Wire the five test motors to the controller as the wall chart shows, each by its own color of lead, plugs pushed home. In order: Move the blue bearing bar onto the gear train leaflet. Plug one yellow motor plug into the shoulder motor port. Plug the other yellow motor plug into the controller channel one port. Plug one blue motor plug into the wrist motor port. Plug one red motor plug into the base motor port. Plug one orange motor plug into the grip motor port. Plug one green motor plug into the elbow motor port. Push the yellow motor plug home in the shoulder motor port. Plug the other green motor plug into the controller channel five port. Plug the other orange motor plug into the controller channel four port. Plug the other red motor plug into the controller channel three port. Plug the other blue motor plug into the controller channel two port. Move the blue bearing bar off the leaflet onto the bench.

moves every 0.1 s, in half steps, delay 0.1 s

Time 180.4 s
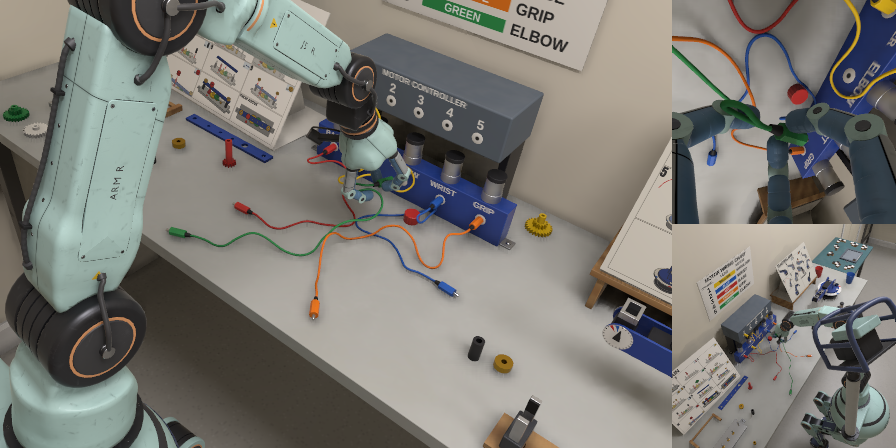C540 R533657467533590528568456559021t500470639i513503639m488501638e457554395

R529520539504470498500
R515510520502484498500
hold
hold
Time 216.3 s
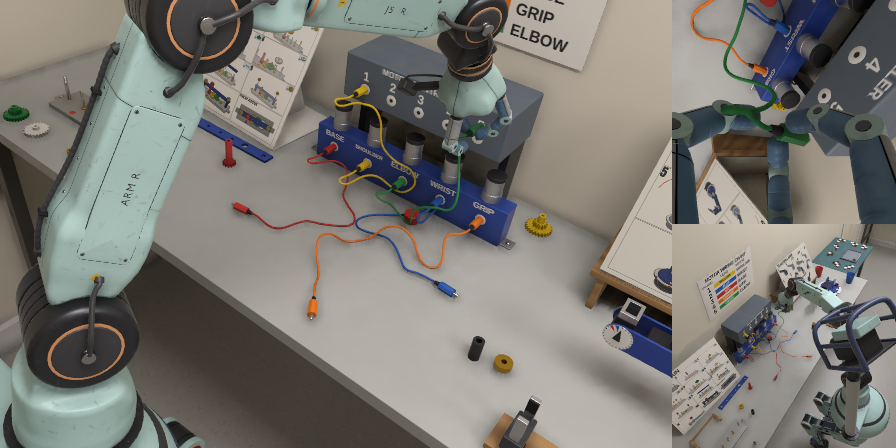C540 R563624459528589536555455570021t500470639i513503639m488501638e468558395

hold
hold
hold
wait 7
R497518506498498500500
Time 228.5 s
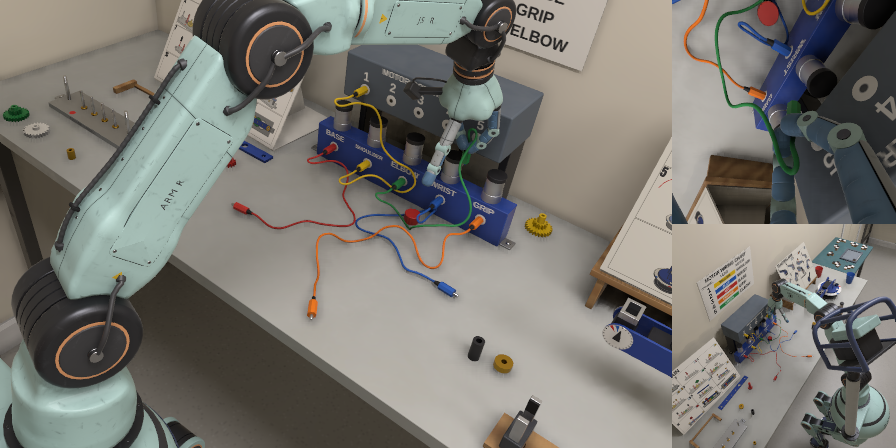C540 R565637470517596521561473575071t500383622i506502645m494503645e482570407

R467510444496500502500t500499499
R462514436497504504500
R464516434495514505500t500501501
R468514435495524505500
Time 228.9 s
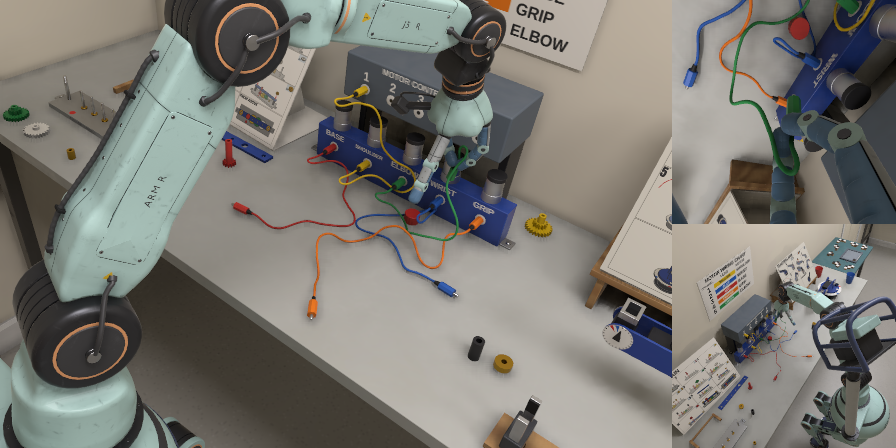C540 R558640459515597518562476575072t500382622i506502645m493503645e475564402

R475512447497536504500
R485510460498544502500t500499499
R490510465498546502500t500499499
R490510467498546502500
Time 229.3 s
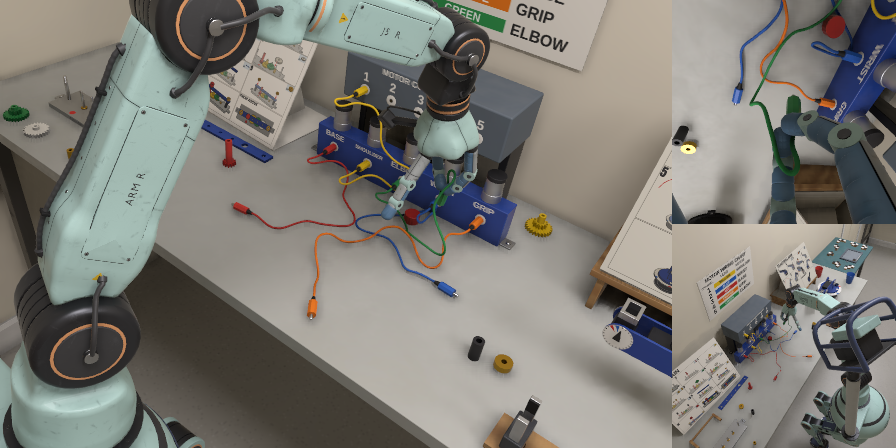C540 R553642447516598512580479557071t500383622i506502645m493503645e469559397

R490510467498546502500t500501501
R490508467498546500500
R492508469500546500500
R490510469500546502500t500499499
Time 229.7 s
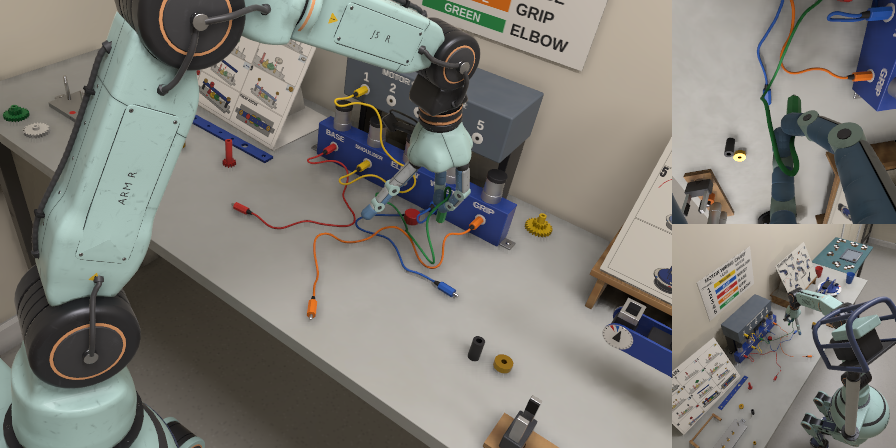C540 R551644439518598505595481526071t500383622i506502645m493503645e466557395

R490510467498546502500
R490510467498546502500
R492510467500546500500t500501501
R492510467500546500500
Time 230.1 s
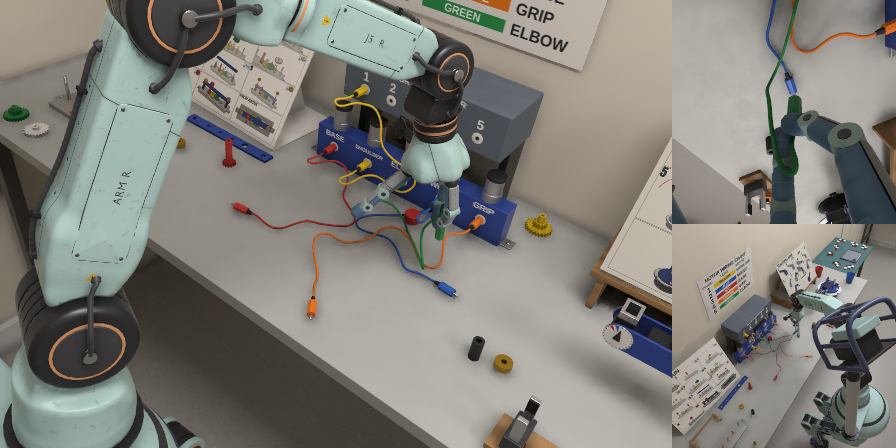C540 R549647432518598499598482492072t500382622i506502645m493503645e464556394

R492510467500546502500
R490512465500546502500t500499499
R490514465500544500500t500499499
R489516463500544500500
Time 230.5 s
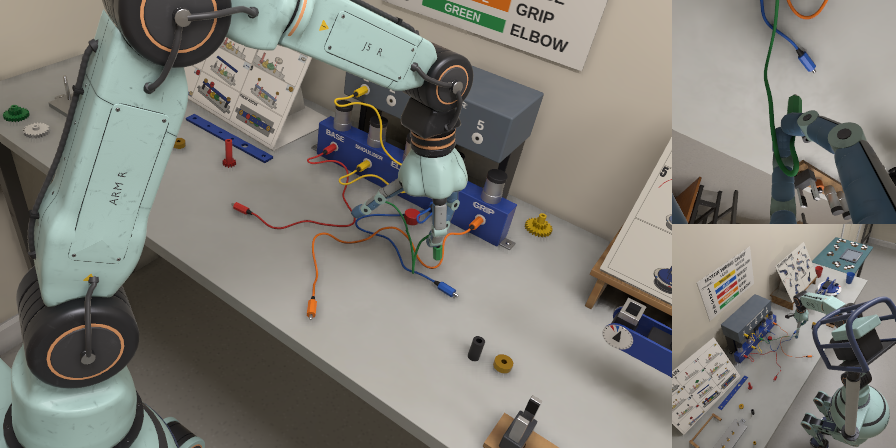C540 R547649424515599493589483458071t500383622i506502645m493503645e463556393

R489522463500546500500t500501501
R489526461500546500500
R489528459500546500500
R487530459500544500500t500499499
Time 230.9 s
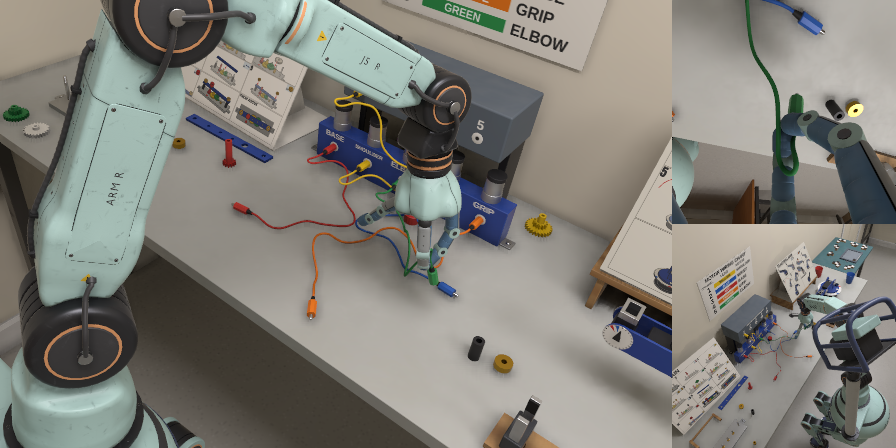C540 R545654416512599489570484430071t500383622i506502645m493503645e463556392

R487530463500542500500
R490526467500536500500
R493520473500530500500t500501501
R493514479500524500500
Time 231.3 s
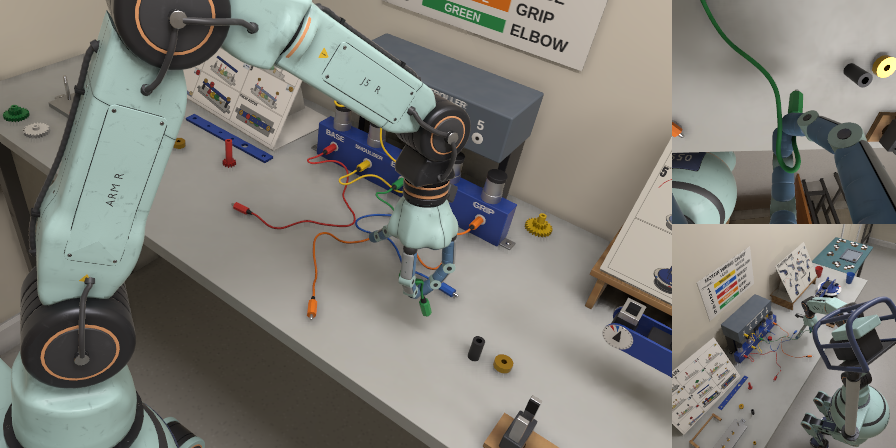C540 R542660407508599486544484412072t500382622i506502645m493503645e464556391

R497508490
R500502498t500499499
R500500500498500500500t500499499
hold
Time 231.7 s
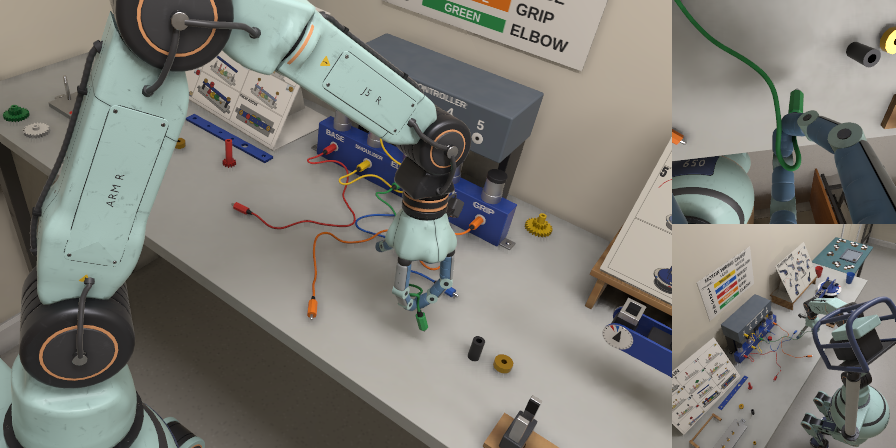C540 R541662404506599485535484408071t500383622i506502645m493503645e465556391

Rt500501501
hold
R500512500
R500526500t500499499
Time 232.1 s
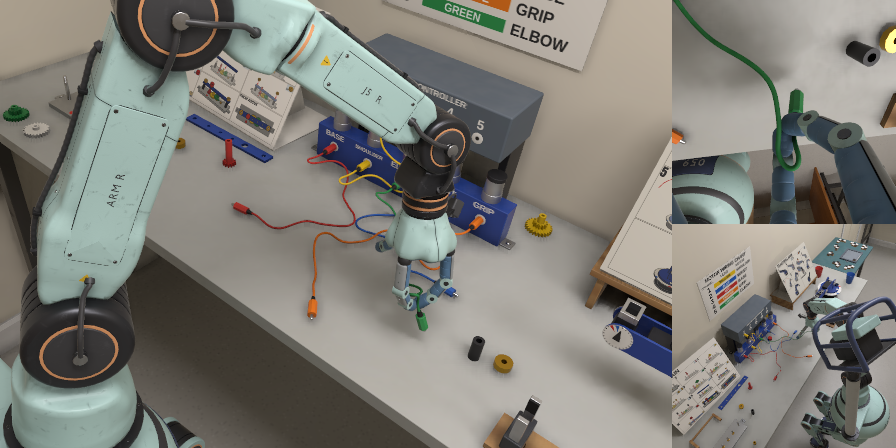C540 R541662404506599484534483408071t500383622i506502645m493503645e465556391

R500536504
R497536508
R494532515t500501501
R491528523
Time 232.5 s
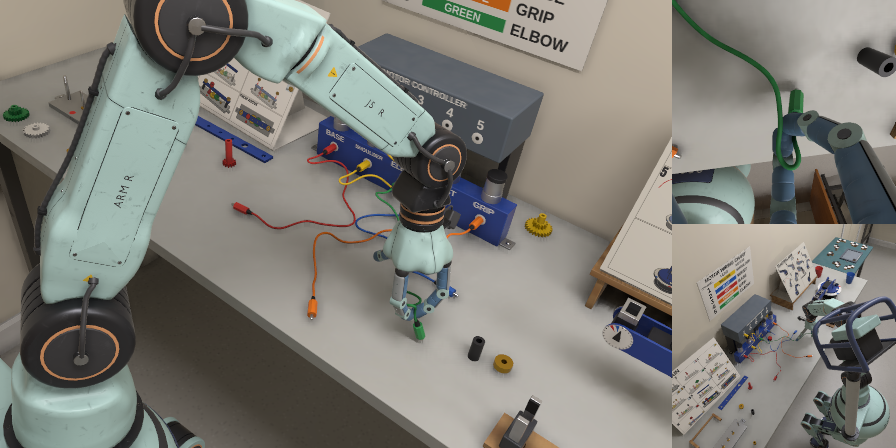C540 R541669405506599484534483408072t500382622i506502645m493503645e468558393

R490524530
R490520531t500499499
R488518532t500499499
R488516532502500502500
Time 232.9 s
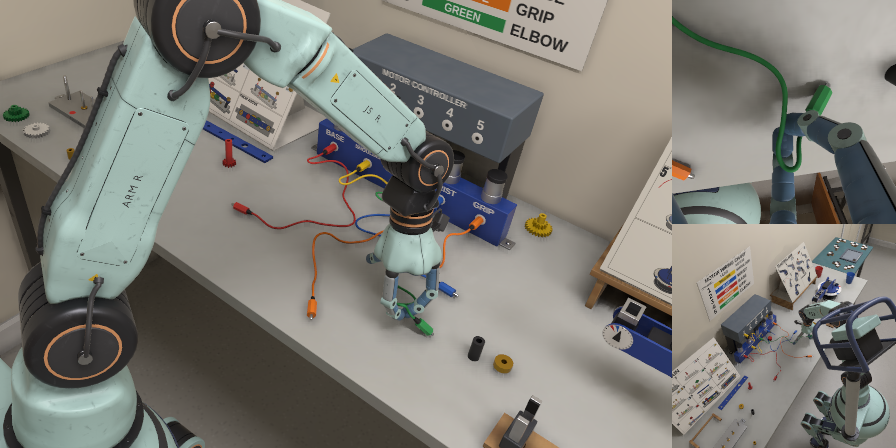C540 R539675411506599484534483408071t500383622i506502645m493503645e470559395

R488512534t500501501
R490510531
R490510530
R491508525t500499499
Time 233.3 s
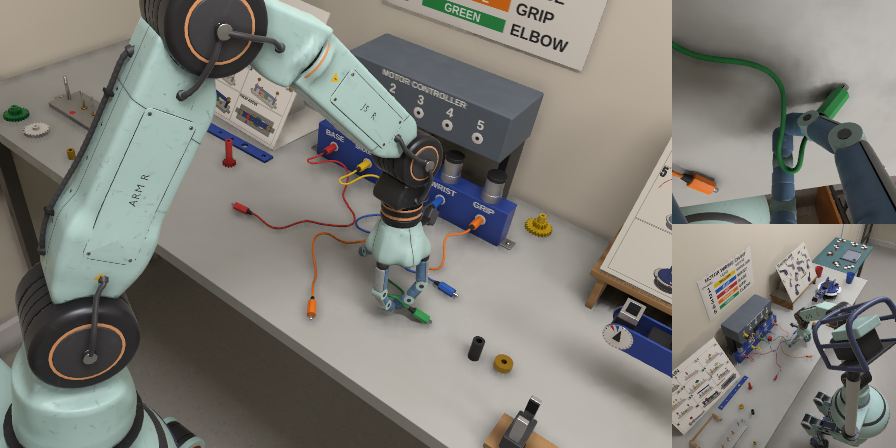C540 R536678418505599485534484408071t500383622i506502645m493503645e471560398

R494504517
hold
Rt500501501
hold
